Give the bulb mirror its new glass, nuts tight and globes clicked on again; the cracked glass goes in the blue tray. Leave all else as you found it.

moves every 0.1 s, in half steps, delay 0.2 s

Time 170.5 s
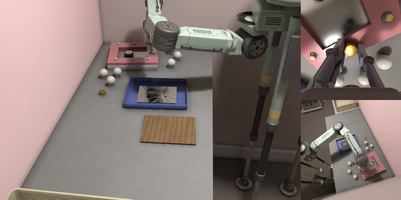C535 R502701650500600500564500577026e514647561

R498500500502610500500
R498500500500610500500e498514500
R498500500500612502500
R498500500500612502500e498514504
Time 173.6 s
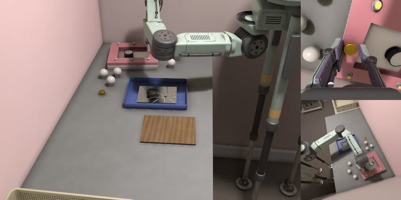C535 R501701650500600500405500470034e513655561

R500500500500392500500e502486498
R500500500500390500500
R500500500500390500500e502486498
R500500500500390500500
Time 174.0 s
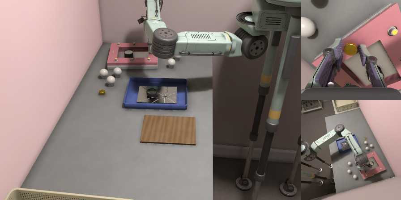C535 R501701650500600500450500414034e513652561

R500500500500388500500e502484500
R500500500500390500500e504478496
R500500500500388500500
R500498498500388498500e504480496
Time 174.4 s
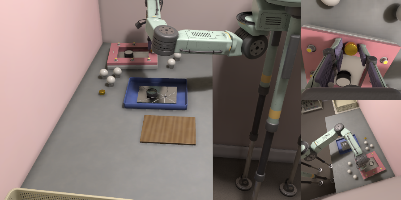C535 R501701650500600500530500404034e514649561

R500500500500390498500
R500500500500390500500e504480500
R500500500500390500500
R500500500500388500500e506474500
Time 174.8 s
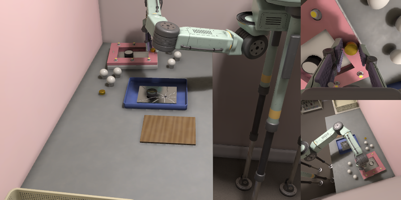C535 R502701650500600500594500467034e515644560

R500500500500388500500
R500498500500390500500e506476500
R500500498500390500500
R500500500500388500500e508472501
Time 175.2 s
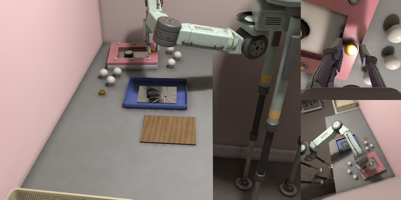C535 R502701650500600500588500548034e516639560

R500500500500388500500
R500500500500388500500
R500500500500388500500e500500500
R500500500500390500500
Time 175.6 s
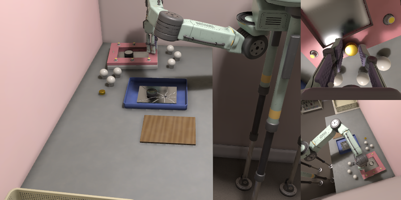C535 R502701649500600500534500594034e517635561

R500500502502390500500e500500500
R500500500502388500500e498506498
R500500500500390498500
R500500500500388498500
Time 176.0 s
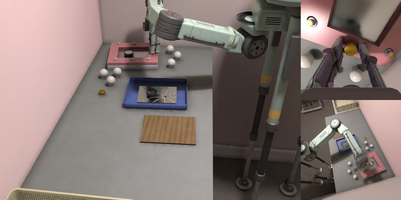C535 R502701650500600500444500583034e517635560

R500500500500390500500e510470505
R500500498500412502500
R500498500500458500500
hold
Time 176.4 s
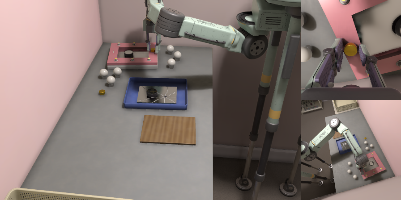C535 R502701650500600500402500521034e519630561

R498500500500500500500
R500500500500500500489
hold
hold
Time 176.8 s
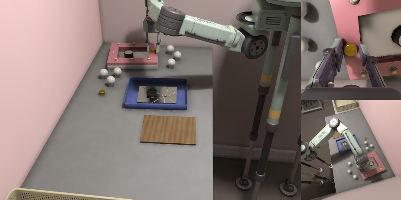C535 R501701649500600500401500516033e519630561

hold
hold
hold
R500500500500526500500
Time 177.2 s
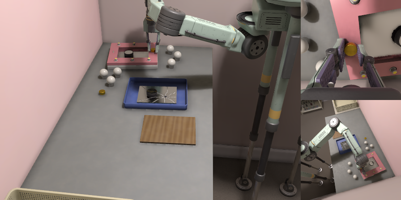C535 R502701649500600500401500516026e519630561

R500500500500570500500e494518498
R500500500500600500500
R500500500500610500500e492526495
R500500500500612500500
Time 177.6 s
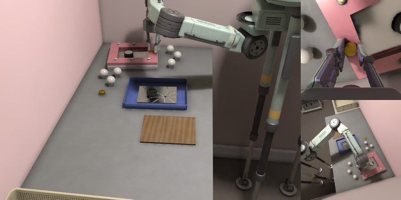C535 R502701650500600500418500557026e518634561

R500500500500612500500e492526497
R500500500500610500500
R500500500500610500500e494524498
R500500498500610500500
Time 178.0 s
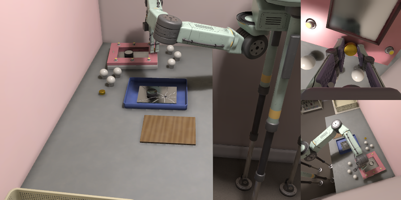C535 R502701650500600500477500597026e516638560

R500500498500612500500e496520498
R500500498500612500500
R500500498500612500500e496520502
R498500498500610500500
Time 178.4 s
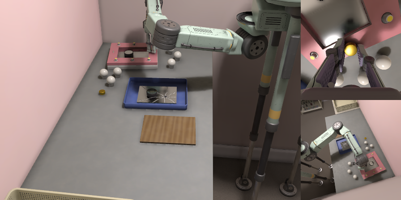C535 R502701650500600500565500576026e515645560

R498500498500612500500e496518504
R498500498500610502500
R498500500500608502500e498512500
R498500500500612502500
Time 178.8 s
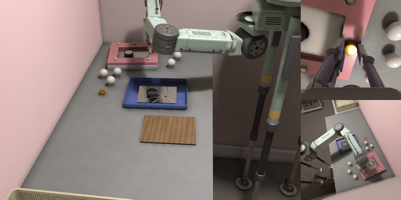C535 R502701650501600500599499515026e514648560

R498500500500612500500e498514502
R498500500500610500500
R498500500500610502500e498514502
R498500500500610502500
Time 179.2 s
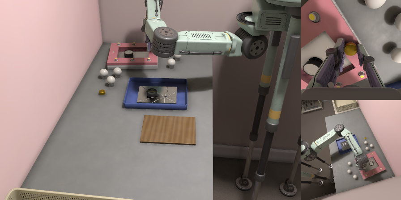C535 R502701650501600500570499429026e513652561

R498500500502612500500e500506498
R498500500502610500500
R498500500500610500500
R498498500500612502500e498512504
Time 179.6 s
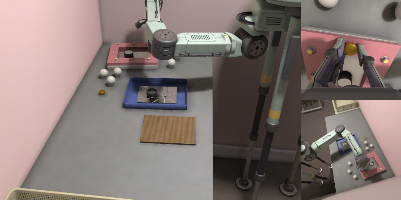C535 R502701649501600500496500400026e513655561

R500498500500610500500
R500498500500610500500e500504498
R500498500500612500500
R500498500500584500500
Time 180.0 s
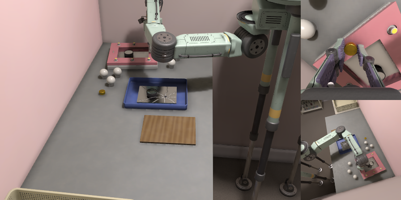C535 R502701650500600499423500437026e513657562

R500498500500540500500
hold
R500498500500502500500
hold
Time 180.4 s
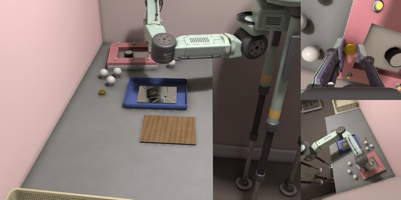C535 R502701650500600499404500471026e513659562

hold
R500498500500500500508
hold
hold
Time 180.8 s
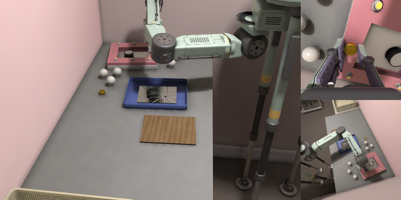C535 R502701650500600500404500471026e513659562

hold
R500502500500474500500e500496498
R500502500500430500500e502490496
R500500500500400500500e505462492
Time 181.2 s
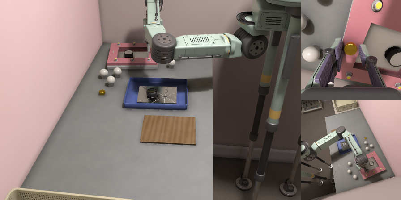C535 R502701650500600500407500464034e513658562

R500500500500390500500e507452489
R500496500502388500500
R500502500502390500500e502486498
R498502500500388500500e502482500
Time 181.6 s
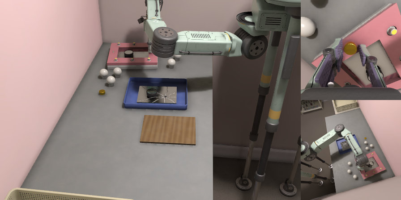C535 R502701650500600500459500409034e514651561

R500500500500388500500
R502500500500388500500e504480496
R500500500500388500500
R500498500500390500500e504480498
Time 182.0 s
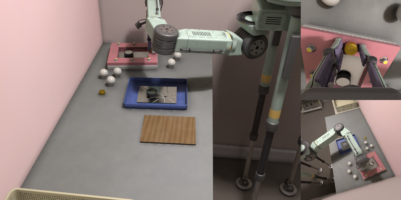C535 R502701650500600500540500408034e514647561

R500500500500388500500
R500500500500390500500e504480500
R500500500500390500500
R500500498500390500500
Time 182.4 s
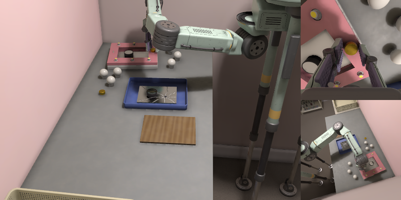C535 R502701650500600500595500468034e515643561

R500500500500390500500
R500500500500390500500
R500500500500390500500e506478500
R500500500500390500500
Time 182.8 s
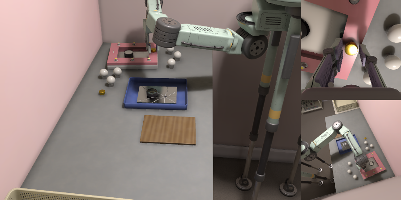C535 R502701650500600499592500539034e515641561

R500500500500390500500e508472501
R500500500500390500500
R498500500500388500500
R500500500500390500500
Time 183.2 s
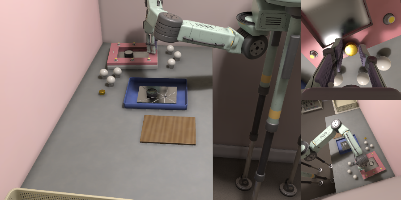C535 R502701650500600499524501597034e517635561

R500500500500390500500e498506498
R500500500500388502500
R500502500500390502500
R500500500500390500500
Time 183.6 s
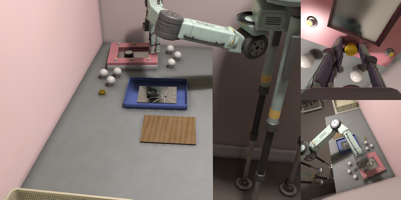C535 R501701650500600500444500583034e517634561

R500498500500392500500
R500500500500416500500e508478503
R500500500500460500500
hold
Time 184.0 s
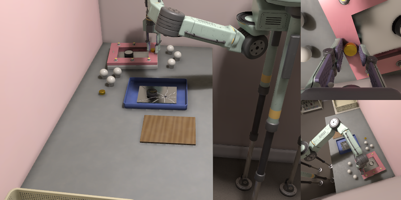C535 R502701650500600500402500522034e519630562

R500500500
R500500500502500500489
hold
R500500500500500500500
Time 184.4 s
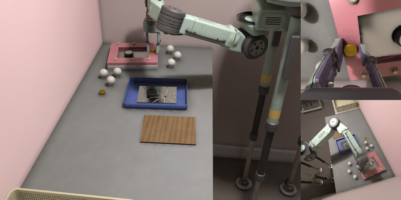C535 R501701649500600500401500517034e519629561

hold
hold
hold
R500500500500524500500
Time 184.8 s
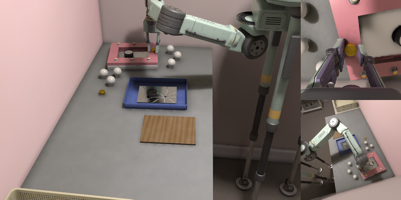C535 R502701649500600500401500517026e519629561

R500500500500570500500e494518498
R500500500500600500500
R500500500500608500500e490530497
R500500500500610500500
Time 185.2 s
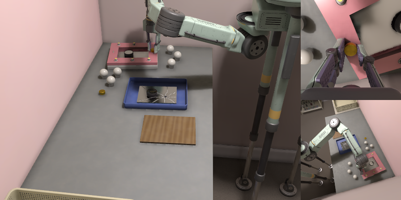C535 R502701650500600500418500558026e518633561

R500500500500610500500e492526499
R500500500500612500500
R500500500500610500500e494522500
R500500498498610500500
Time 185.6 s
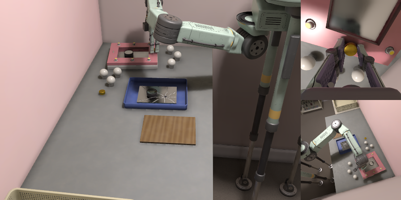C535 R501701650500600500488500599026e516639560

R500500498498612500500e494524502
R500500498500612500500e496518502
R500500498500610500500
R500500498500612500500e496520502
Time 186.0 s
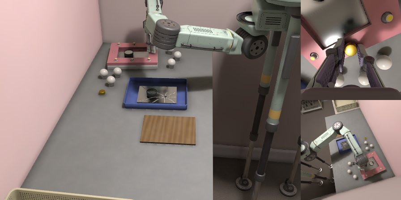C535 R502701650500600500564500576026e515644560

R498500498498612500500
R498500498498610500500e496518504
R498500498500608500500e498512500
R498500498500608502500
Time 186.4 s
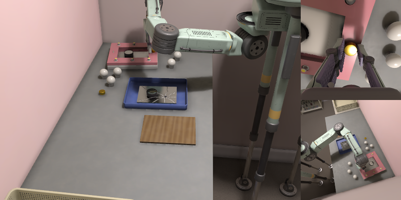C535 R502701650501600500600499503026e514648561

R498500500500610502500e498514500
R498500500500612500500
R498500500500610500500e498514504
R498500500500612500500
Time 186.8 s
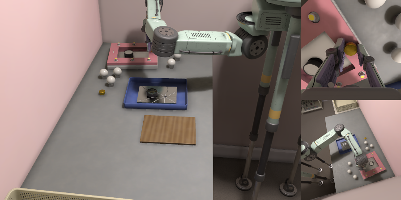C535 R502701650500600500577500436026e514651561

R498500500500614500500e498512502
R498500500500612500500
R498500500500608500500e500504498
R498500500502584500500
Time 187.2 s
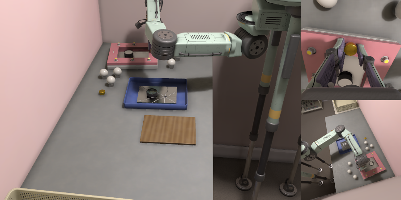C535 R502701649500600499493499400026e513655561

R498500500502544500500
R500500500
hold
R500500500498500500490
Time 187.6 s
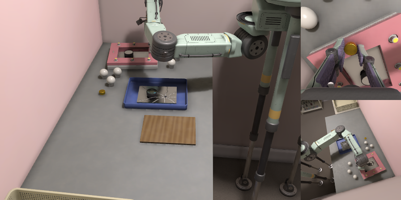C535 R501701650500600500456500410026e513656561

hold
hold
hold
hold
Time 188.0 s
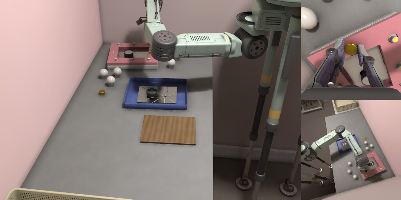C535 R501701650500600500456500410026e513656561

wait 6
R500502498
hold
hold
R502508498
R502514498500508500500
R500516498500546500500
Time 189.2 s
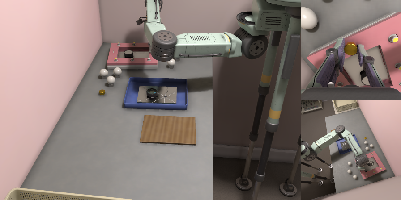C535 R501701650500600500456500410025e513656561

R500516498498588500500e500510498
R500516498498608500500e500508498
R500514498498604500500e498514502
R500512498498568500500e500512502
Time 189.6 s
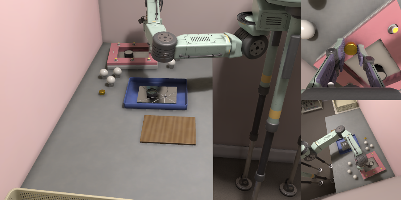C535 R501701650500600501430500429026e513657561

hold
R500510500500508498500
hold
hold
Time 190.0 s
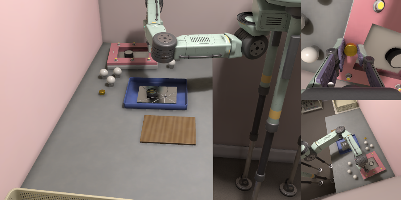C535 R502702650500600500404500471025e513658562

R500510498500502500513
hold
R500506500
hold
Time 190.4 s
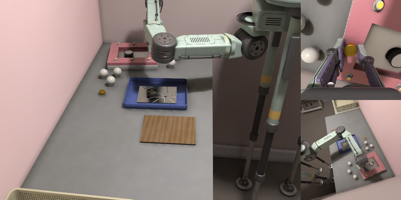C535 R501702649500600500404500471028e513658561

hold
hold
R500500500
R500494500500492498500
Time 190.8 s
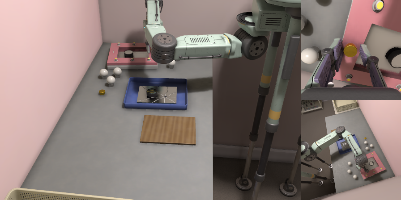C535 R501702649499600500404499472038e513658561

R500494500500454500500
R500496500500412500500e500490502
R500500500500394500500e502482498
R500500500500398500500
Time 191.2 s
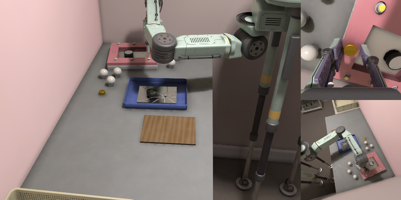C535 R502701649500600500414500450038e513657562

R500500500500434500500
R500498502500476500500
hold
R500500500500500500476
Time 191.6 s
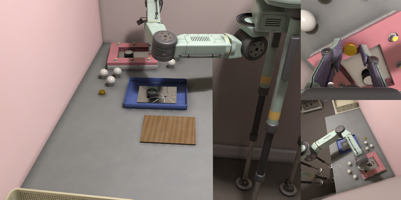C535 R501701649500600500456500410038e513655561

hold
hold
hold
hold
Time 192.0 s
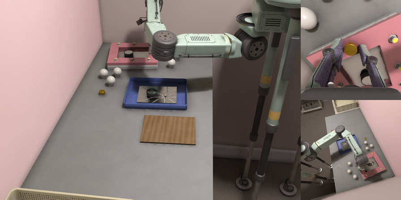C535 R501701650500600500457500410032e513655561

hold
hold
hold
R500502500
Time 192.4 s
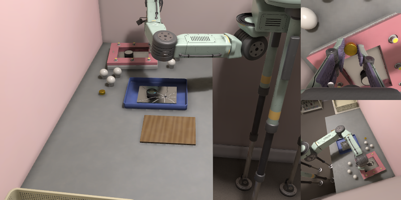C535 R502701650500600500457500410026e513655561

R500508500
R500514500500508500500
R500514500500546500500e498508498
R500514500500590500500e498514502
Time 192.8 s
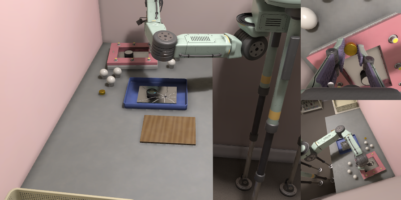C535 R502701650500600500457500410025e513656561

R502514498498612500500e500512498
R500512498500608498500e500516498
R500510500500570500500e500508500
Re500502498
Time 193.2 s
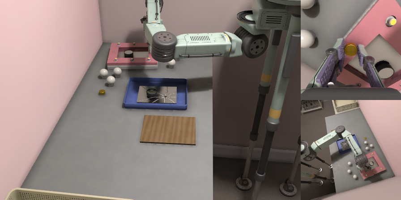C535 R502702649500600500412500452026e513658561

hold
hold
R500506500498504500513
hold
